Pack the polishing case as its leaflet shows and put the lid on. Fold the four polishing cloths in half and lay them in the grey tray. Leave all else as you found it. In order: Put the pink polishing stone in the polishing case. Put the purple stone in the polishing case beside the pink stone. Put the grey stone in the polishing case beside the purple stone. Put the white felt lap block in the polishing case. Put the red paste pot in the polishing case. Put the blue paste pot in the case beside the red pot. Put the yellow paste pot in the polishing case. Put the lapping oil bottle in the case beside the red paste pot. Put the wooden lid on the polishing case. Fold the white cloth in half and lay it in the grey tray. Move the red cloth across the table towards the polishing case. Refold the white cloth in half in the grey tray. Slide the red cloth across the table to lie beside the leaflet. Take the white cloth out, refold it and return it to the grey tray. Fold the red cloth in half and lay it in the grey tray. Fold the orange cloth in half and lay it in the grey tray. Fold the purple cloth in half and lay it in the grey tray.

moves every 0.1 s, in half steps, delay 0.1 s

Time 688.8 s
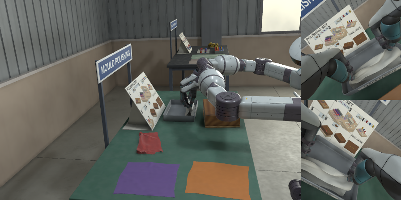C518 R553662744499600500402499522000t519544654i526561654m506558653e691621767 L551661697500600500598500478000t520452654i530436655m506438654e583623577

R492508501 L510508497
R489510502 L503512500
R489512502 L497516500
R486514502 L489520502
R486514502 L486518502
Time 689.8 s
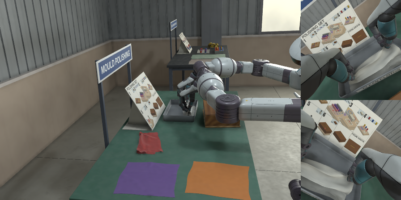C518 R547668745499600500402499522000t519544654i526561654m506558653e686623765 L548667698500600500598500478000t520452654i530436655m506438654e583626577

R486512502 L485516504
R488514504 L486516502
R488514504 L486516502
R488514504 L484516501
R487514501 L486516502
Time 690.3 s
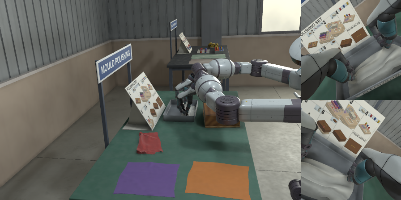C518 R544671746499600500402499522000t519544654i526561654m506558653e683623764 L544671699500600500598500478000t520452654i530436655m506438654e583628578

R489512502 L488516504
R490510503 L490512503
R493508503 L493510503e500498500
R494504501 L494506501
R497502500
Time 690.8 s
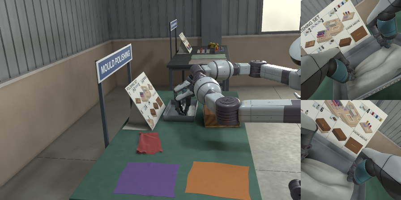C518 R541674746499600500402499522000t519544654i526561654m506558653e681624764 L542675700500600500598500478000t520452654i530436655m506438654e584629579

hold
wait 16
L498500499
R498500499 L496500499
R497500500 L493500500
R496500499 L492498501
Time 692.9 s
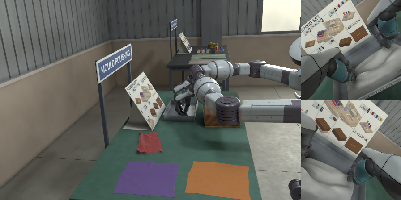C518 R541674746499600500402499522000t519544654i526561654m506558653e681624764 L541675699499600500598500478000t520452654i530436655m506438654e584629579

R496500502 L489498502
R496500499 L489498502
R497500500 L490500500
R497500500 L493500500
hold
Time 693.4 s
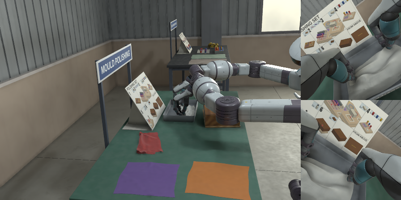C518 R540674746499600500402499522000t519544654i526561654m506558653e680624763 L539674700500600500598500478000t520452654i530436655m506438654e584629580

hold
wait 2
Rt505528490i503484494m500496498 Lt504472489i499518492m500506496
Rt504517493i503494497m500504499 Lt503484493i499508496m500499498
Rt502501498i502510501m500514501 Lt501502498i498491500m500488500
Rt501491499i499516501m500516501 Lt501513499i498486499m500485500
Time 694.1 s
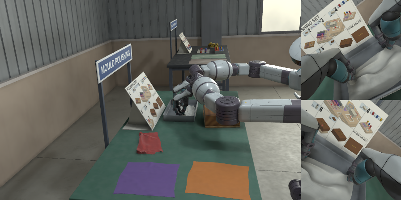C518 R540674747499600500402499522000t520545654i530562655m506559653e680625763 L538674700500600500598500478000t521451654i533437655m506437654e584629580

Rt502488500i500518500m500517501 Lt502515500i499481500m500484501
Ri500512500m500511501 Li500488500m500492501
Rt500497500i500504499 Lt500504500i499495500
Li500501500
hold
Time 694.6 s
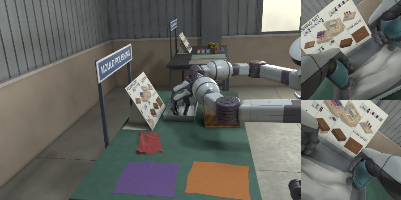C518 R540674747499600500402499522024t521536653i530580654m506580655e680625763 L538674700500600500598500478025t521465653i530419654m506419655e584629580

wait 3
R500494500 L500494500
R500488500 L498488499
R500480500 L497478498
R500476500 L493474495
R500468500 L492468494
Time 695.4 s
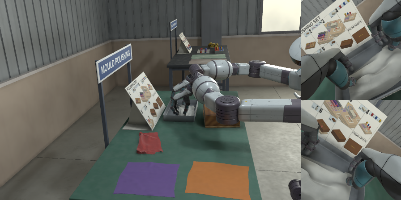C518 R540672747499600500402499522024t521536653i530580654m506580655e680624763 L538672699500600500598500478025t521465653i530420654m506419655e584628580

R503464500 L489466492
R504462498e502482501 L487464491e499476492
R505464496 L484466491
R503466495 L484468491
R503472495 L487474491
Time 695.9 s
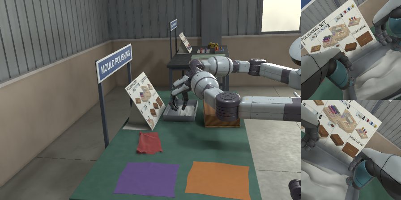C518 R541663746499600500402499522024t521536653i530580654m506580655e680621763 L535664698499600500598501478025t521465653i530420654m506419655e583623578

R502480497 L489480492
R502484497 L492486494
R501490498
L500496500
hold
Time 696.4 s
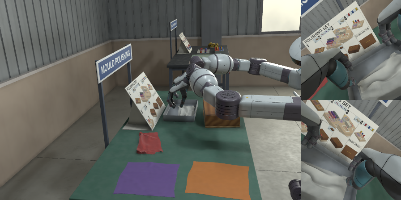C518 R541658745499600500402499522024t521536653i530580654m506580655e680619763 L533659696500600500598500478025t521465653i530420654m506419655e583621578

hold
hold
R499508502t500497501i500503501m500502500 L502506501t500502500i500497500m500498500
R496514502m500503500 L505514503m500497500
R495522504t500498500i500502500 L507522507t500502500m500498500
R492528504 L509528509
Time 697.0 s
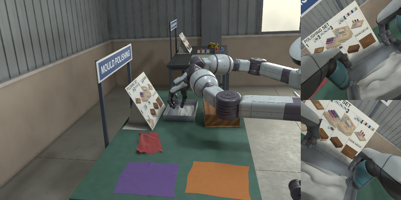C518 R541660746499600500402499522029t521533654i530583655m506583655e680620763 L533661696500600500598500478029t521466653i530417654m506417655e583622578

R494536505 L510534510
R493540503 L511540508e500516503
R496540502e500506500 L508542506e500516503
R496540502 L505540503e500516503
R499536502 L502536501
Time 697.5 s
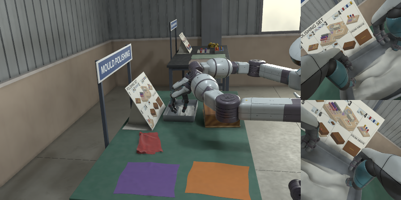C518 R539669747499600500402499522030t521533653i530583654m506583655e679623763 L536670698499600500598500478030t521467653i530417654m506417655e583626579

R500534500 L502534501
R500526500 L500528500
R500520500 L499520502
L500510500
hold
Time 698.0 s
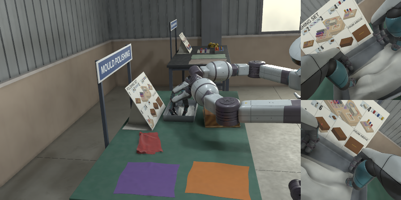C518 R539676747499600500402499522030t521533653i530583654m506583655e679625763 L536677699500600500598500478030t521467653i530417654m506417655e584630579

hold
R500500500
hold
R500502500
R500504500 L500502500
R500506500 L500504500
R500506500 L500506500
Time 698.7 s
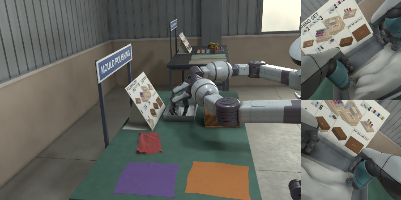C518 R539676747499600500402499522030t521533653i530583654m506583655e679625763 L536677699500600500598500478030t521467653i530417654m506417655e584630579

R500506500 L499508502
R500506500 L500508500
R500506500 L500508500
R500506500
R499508502t500499500 Lt500501501
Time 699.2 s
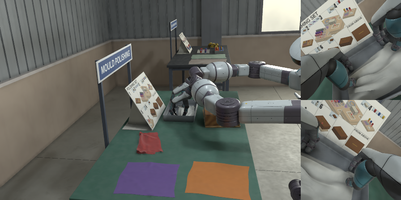C518 R539677747499600500402499522029t521534653i530583654m506583655e679625763 L536678699500600500598500478030t521467653i530417654m506417655e584631579

L499506502
hold
Ri500501500
Rt501499501 Lt501502500
hold
Rt501498501
Rt500501500i500499500m500498500 Lt501499500i500501500m500502500
Rt500505500i500496500m500495500 Lt500496500i500504500m500505500
Rm500495500 Li500504500m500505500
Rt500505500i500496500m500494500 Lt500496500i500504500m500506500
Rt500505500i500496500m500494500 Lt500496500i500504500m500506500
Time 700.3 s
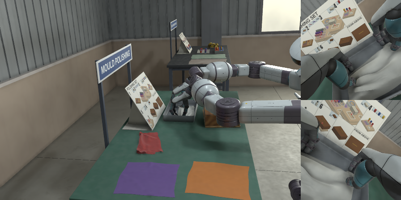C518 R540677747499600500402499522023t521536653i530580654m506579655e679625763 L536677699500600500598500478024t521465653i530420654m506421655e584631579

Rt500505500i500496500m500494500 Lt500496500i500504500m500506500
Rt500505500i500495500m500494500 Lt500496500i500505500m500506500
Rt500505500i500495500m500494500 Lt500496500i500505500m500506500
Rt500506500i500495500m500494500 Lt501495500i500505500m500506500
R497508500t501506500i500495500m500494500 L498508499t501495500i500505500m500506499
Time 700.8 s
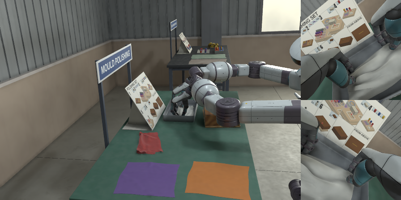C518 R539677747499600500402499522009t521542654i530574655m506570655e679625763 L536677699500600500598500478011t521460653i530427655m506430655e584631579

Rt501506500i500495500m500494500 Lt500495500i500505500m500506499
Rt501506499i500495500m500494499 Lt500495500i500505500m500505500
R499508502t500507499i500494500 Lt500495500i500506500
Rt500507499i500494499 Lt500494500i500506500
Rt500503499i500494499m500499499 L497510500t500493499i500506499
